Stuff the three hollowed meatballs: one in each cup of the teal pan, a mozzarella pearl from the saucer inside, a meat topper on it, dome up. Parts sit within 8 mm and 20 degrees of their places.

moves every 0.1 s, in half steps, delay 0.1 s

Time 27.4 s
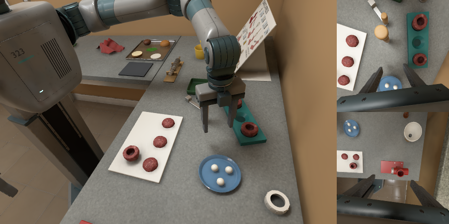C543 R426564263500600500463500407128e342485254 L520622356502600500598498517074e502538439

L361490476
L361492476
L362490476
L363490478
L363490478e489482449
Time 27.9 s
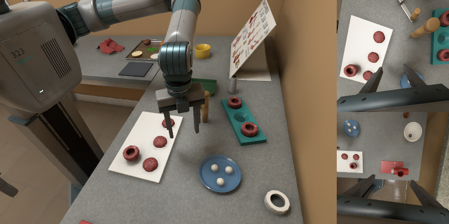C543 R426564263500600500463500407128e342484254 L491620351501600500598499518074e501535434

L363492478
L363492478
L363498478
L368504478
L383516481
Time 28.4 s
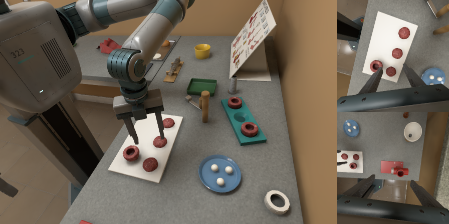C543 R426564263500600500463500407128e342484254 L463619346500600500598500518074e498532421

L404528487
L436532493
L463532498
L485524501
L494518502
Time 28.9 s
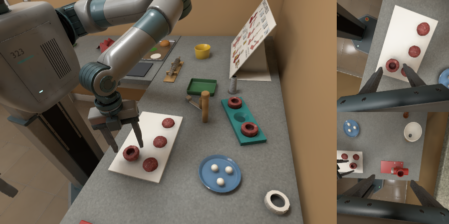C543 R427564263500600500463500407128e343484254 L450626343500600500598500517074e496536412

hold
hold
hold
hold
L500510500
L500522500e497512491
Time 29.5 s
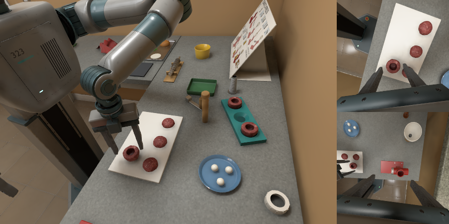C543 R426564263500600500463500407128e342484254 L450627343500600500598500517074e496537411

L500532500
L500532500
L498524501
L499516503
L499508503
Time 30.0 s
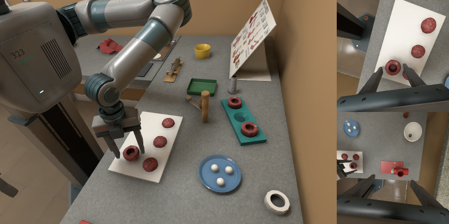C543 R427564263500600500463500407128e342485254 L450633343500600500598500517074e495540410

L499504503
hold
hold
L499500503500500500476
hold
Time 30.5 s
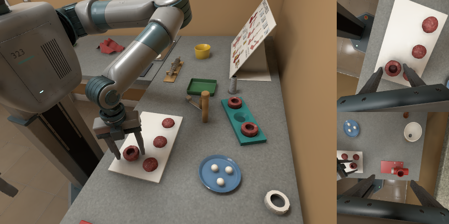C543 R426564263500600500463500407128e342485254 L450634343500600500598500518074e495541410

hold
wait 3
L499498503500500500496
L501496502
L503482503
L511466507
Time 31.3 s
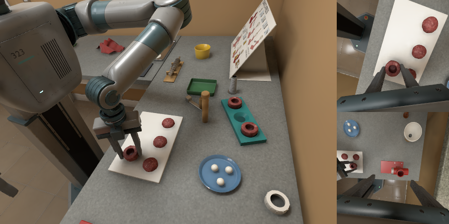C543 R427564263500600500463500407128e342485254 L450634343500600500598500517052e495540410

L532446514
L558436522500502500500
L589436531500504500500
L611444538500506500500
L624456541500508500500
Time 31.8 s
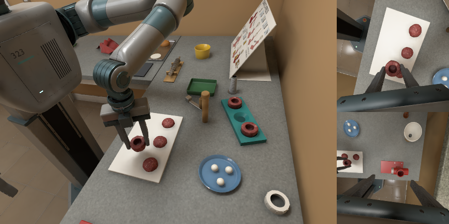C543 R426564263500600500463500407128e342485254 L463622347500600500599500516052e499534422

L631464543499510498500e517484585
L633474543499510498500
L635480542499510498500
L635488542499512498500
L637492541501512497500
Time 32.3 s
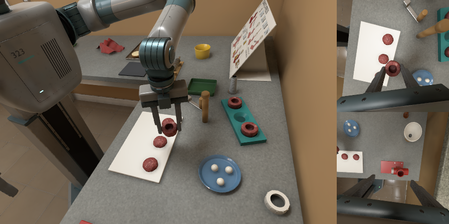C543 R426564263500600500463500407128e342485254 L491617355499600500600501508052e502533439

L638496543501512497500
L636498544499512498500
L633500549499512498500
L632502552499512498500
L630504557499510498500e503514520
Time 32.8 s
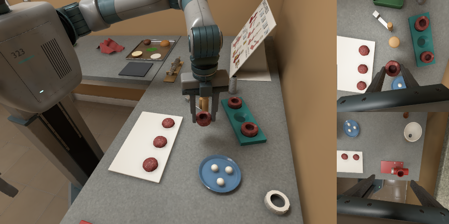C543 R427564263500600500463500407128e342485254 L520617364499600500600501499052e503536447

L630508563499510498500
L625512569501508497500
L618520571501508497500
L601530566501506497500
L583538556499504498500
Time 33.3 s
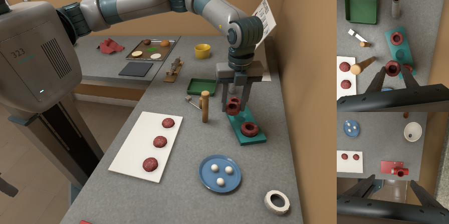C543 R427564263500600500463500407128e342485254 L545620378499600500600501493052e503541451

L554538539
L529534522
L511524509
L501518504
hold
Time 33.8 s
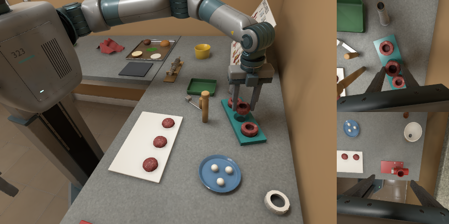C543 R427564263500600500463500407128e342485254 L553627382500600500600500492052e504545451

hold
hold
L499498503
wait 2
L498510501
L498522501
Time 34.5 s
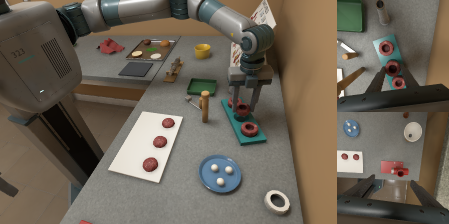C543 R427564263500600500463500407128e342485254 L553628382500600500600500492052e504546451

L498530501
L498530501
L498524501
L498516501
L499508503
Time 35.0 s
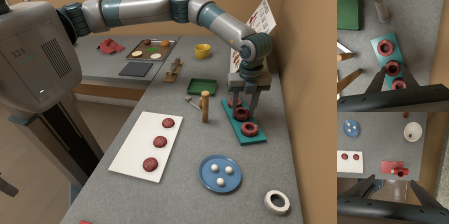C543 R427564263500600500463500407128e342485254 L553634382500600500600500492052e504549450

L499504503500500500516
hold
hold
hold
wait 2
L497484499
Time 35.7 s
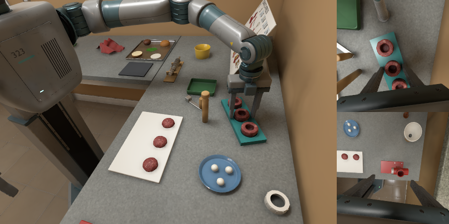C543 R427564263500600500463500407128e342485254 L553635382500600500600500492068e504550450

L493468492
L483452470
L471446447500500500467
L457452418
L446460398
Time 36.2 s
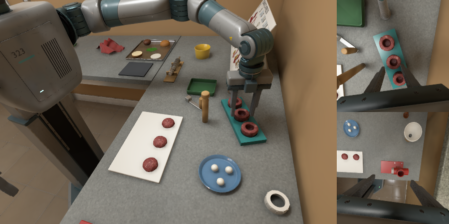C543 R427564263500600500463500407128e342485254 L549627375500600500600500492035e503545445

L441470385e490482404
L440476381
L440480381
L437482380
L437488380
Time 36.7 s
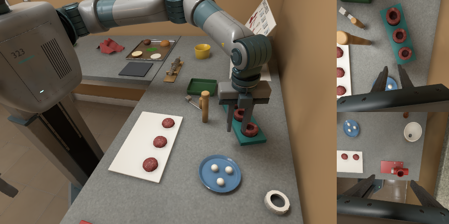C543 R427564263500600500463500407128e342485254 L537622350500600500600500492035e501542426

L437496380
L440508381
L442516387
L449528401
L458536421
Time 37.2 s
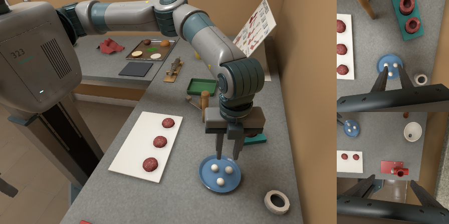C543 R426564263500600500463500407128e342485254 L525624325499600501600501492035e493545403

L472538450
L485534476
L494524494
L498514501
L499508503
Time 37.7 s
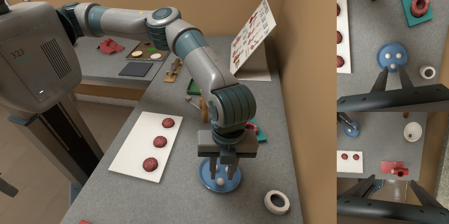C543 R427564263500600500463500407128e342484254 L522631318500600500600500492035e489550396

hold
hold
hold
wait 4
L498496505
hold
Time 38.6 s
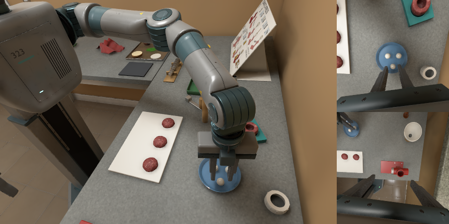C543 R426564263500600500463500407128e342484254 L522631318500600500600500492035e489551396

hold
hold
hold
L499510503
L499522503
L497532503
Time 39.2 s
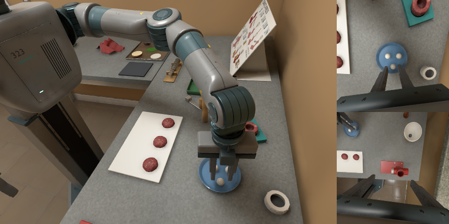C543 R426564263500600500463500407128e342484254 L522633318500600500600500492035e489551396

L499530503
L499522503
L499516503
hold
L498504505
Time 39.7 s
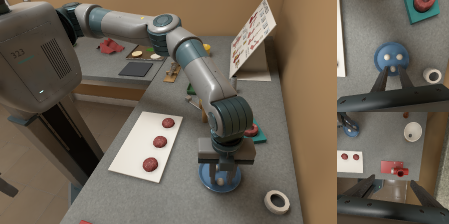C543 R427564263500600500463500407128e342484254 L522638318500600500600500492035e488555395

L499500504
L499500504500502500482
hold
hold
hold
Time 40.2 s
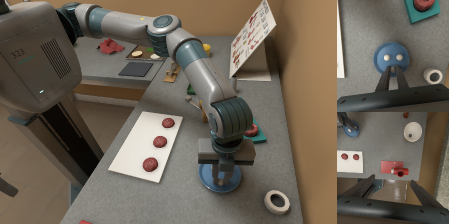C543 R426564263500600500463500407128e342484254 L522638318500600500600500491020e488555395

hold
L497498503499500498497
hold
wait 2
L500482506
L501466510
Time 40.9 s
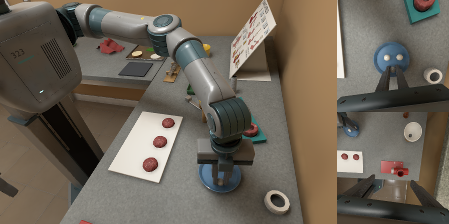C543 R426564263500600500463500407128e342484254 L522638318501600500600499491020e489554396

L507446527
L513438549
L524434576500502500500
L532440599501504502500
L537448614501506502500
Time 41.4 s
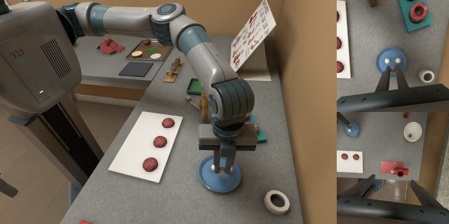C543 R426564263500600500463500407128e342484254 L525628326501600500600499491020e495546408

L540458622501508502500
L541462623501510502500
L541466625501510502500e525476608
L541470625500510500500e519476610
L541472625500508500500
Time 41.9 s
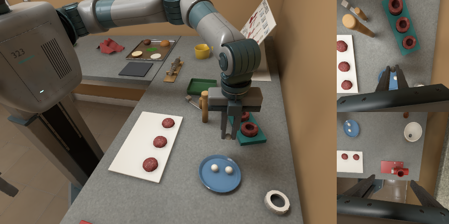C543 R427564263500600500463500407128e342484254 L533619351500600500599500485020e502540432

L542478627501508502500
L542480627501508502500
L542486627501510502500
L542492627500508500500
L541500625500508500500
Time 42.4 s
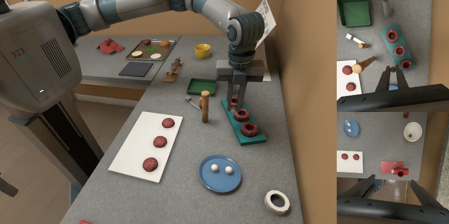C543 R427564263500600500463500407128e342485254 L543615377500600500598500478020e503538455

L540508622500506500500
L535522606
L528532586
L517534555e498512524
L509530531502502499500e499510509
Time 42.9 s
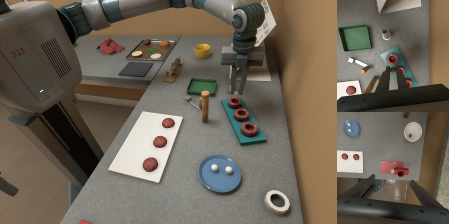C543 R427564264500600500463500407128e342484254 L550619399500600499597500475020e502541470

L502522512
L499516504
L499508503
hold
hold
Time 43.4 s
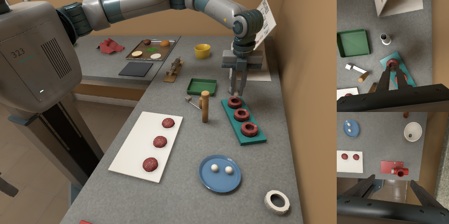C543 R427564263500600500463500407128e342485254 L551623401500600500597500474020e502542470

hold
hold
hold
L497498499
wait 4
L499512503
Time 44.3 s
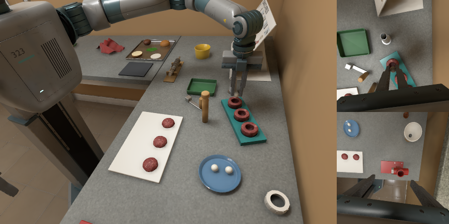C543 R427564263500600500463500407128e342485254 L551623401500600500597500474020e502542470

L499524503
L497532503
L497530503
L499522503
L499516503
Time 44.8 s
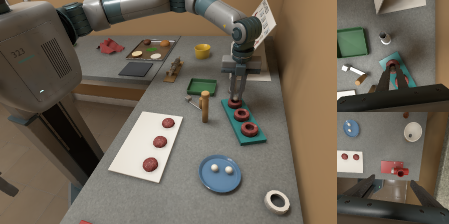C543 R427564263500600500463500407128e342485254 L551629401500600500597500474020e502545469

L499510503
L498504501498500501511
hold
L498498501
hold
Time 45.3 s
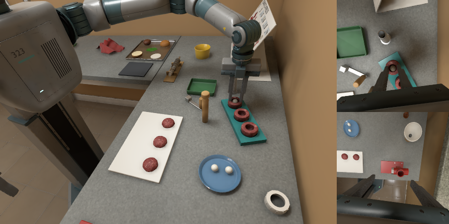C543 R427564263500600500463500407128e342485254 L551630401500600500597500474031e502546470

hold
hold
L497486497
L492472488
L482460466500502500500
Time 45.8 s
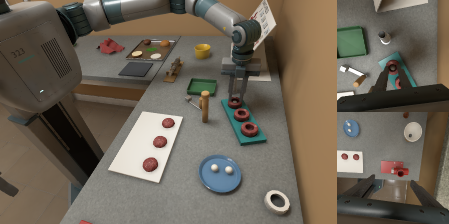C543 R427564263500600500463500407128e342485254 L551629401500600499597500474031e502545469

L471456442500508500500
L460462414502518499500
L453470396502528499504
L447478385500536500500
L447484383500540500500
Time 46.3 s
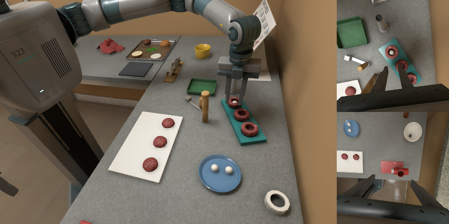C543 R427564263500600500463500407128e342484254 L543622383500600500592500461035e503542458

L445488386500544500500e501494404
L447492389500546500500
L449492391498546501500
L449496391498546501500
L448502387498544501500
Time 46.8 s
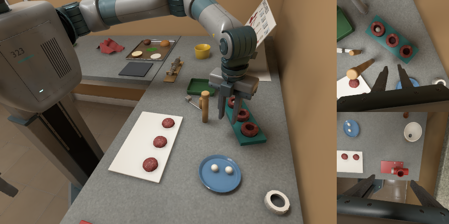C543 R426564263500600500463500407128e342484254 L533620360500600500575500434035e503541439

L447508385500544500500
L447516385499540498500
L449522389499536498500
L455530406497526499500
L463536424498518501500
